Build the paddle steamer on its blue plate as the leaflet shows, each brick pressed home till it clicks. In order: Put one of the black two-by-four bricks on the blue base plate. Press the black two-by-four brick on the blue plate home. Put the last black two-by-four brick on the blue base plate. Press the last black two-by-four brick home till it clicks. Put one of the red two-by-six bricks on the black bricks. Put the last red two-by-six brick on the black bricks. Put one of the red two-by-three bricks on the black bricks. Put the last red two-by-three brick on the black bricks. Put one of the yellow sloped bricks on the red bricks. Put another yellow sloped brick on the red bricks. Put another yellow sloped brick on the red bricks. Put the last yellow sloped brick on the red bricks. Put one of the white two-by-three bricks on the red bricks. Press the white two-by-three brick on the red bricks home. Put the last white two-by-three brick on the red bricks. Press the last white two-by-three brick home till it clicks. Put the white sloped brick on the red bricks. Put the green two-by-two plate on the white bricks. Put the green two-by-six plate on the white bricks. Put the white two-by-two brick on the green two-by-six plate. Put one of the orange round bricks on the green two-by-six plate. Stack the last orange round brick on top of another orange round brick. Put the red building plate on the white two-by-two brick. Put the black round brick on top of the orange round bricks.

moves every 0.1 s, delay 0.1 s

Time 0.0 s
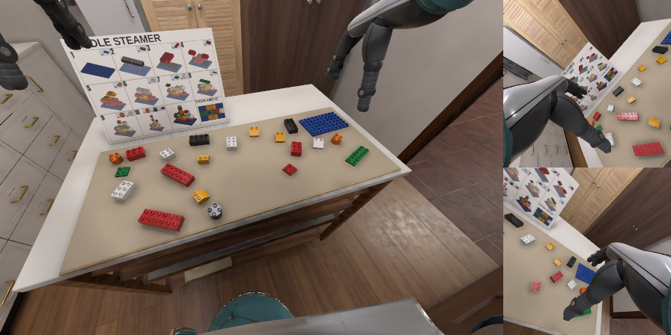C551 R542533326500600500486500599096t515488623i521606624m504606625e611514286 L443514303500600500514500401096t515512623i521394624m504394625e385493249 E492551

hold
Lm500502500
Li498500500m500519499
Li496500500m500544485
Li495500500m501554462
Lm502539457
Li498500500m502516470
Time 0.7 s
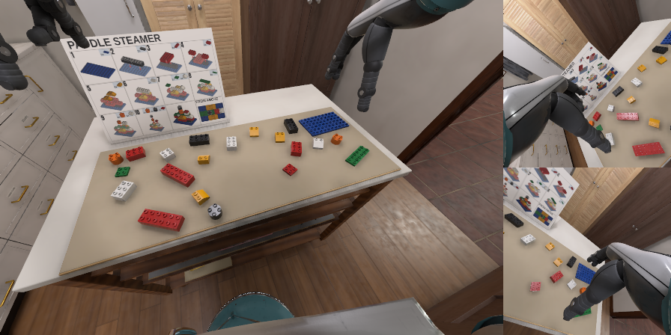C551 R542533326500600500486500599096t515488623i521606624m504606625e611514286 L443514303500600500514500401076t515512623i517395624m505448598e385493249 E492551

Lm501504488
Lm500501494
Lm500500496
Rm500498500 Lm500500497
Ri498500500m500481499
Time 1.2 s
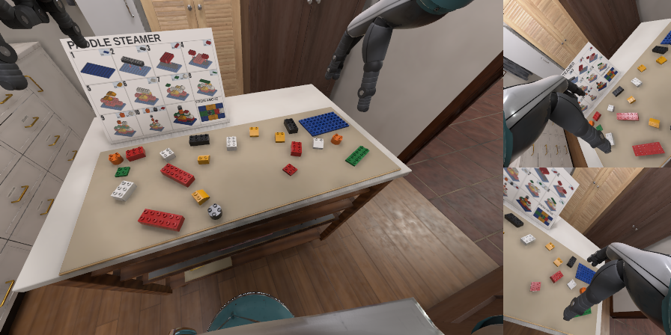C551 R542533326500600500486500599096t515488623i521606624m504606625e611514286 L443514303500600500514500401072t515512623i515394624m506456575e385493249 E492551

Ri496500500m500456485
Ri495500500m501446462
Rm502461457
Ri498500500m502484470
Rm501496488
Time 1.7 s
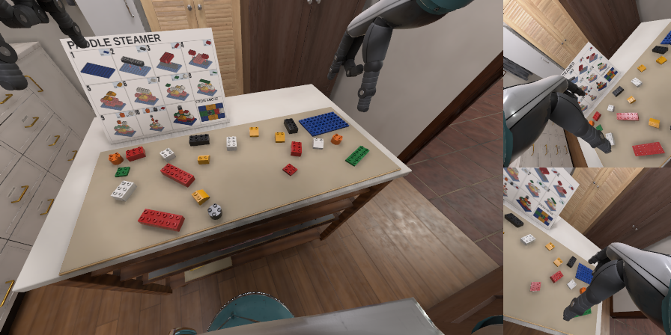C551 R542533326500600500486500599071t515488623i516604624m506544581e611514286 L443514303500600500514500401072t515512623i515394624m506456575e385493249 E492551

Rm500499494
Rm500500496
R500497499m500500497 L500497499e500502505
R500490499e496502505 L500490498e501502511
R500481498501500500500e493500508 L500482498501500500500e502498513
